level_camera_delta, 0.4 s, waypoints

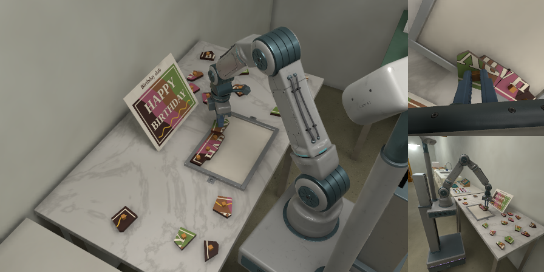R 53 1047 1047, 0 100 0, 20 0 -98, 12. Base. Camera 1124, 0 73 68, 100 0 0

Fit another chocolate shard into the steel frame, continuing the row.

R516523534501534500499 B500500500
